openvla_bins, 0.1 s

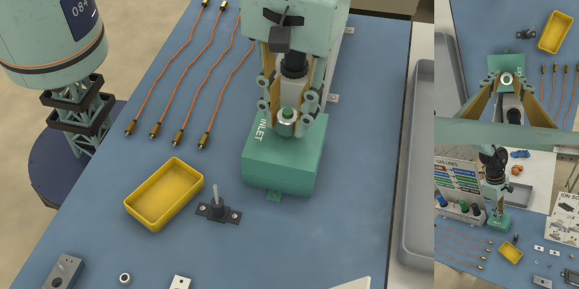R 112 -46 715, 7 64 76, -88 -33 36, 37. Camera 646, -7 -64 -76

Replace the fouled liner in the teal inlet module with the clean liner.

128 127 128 126 108 104 0
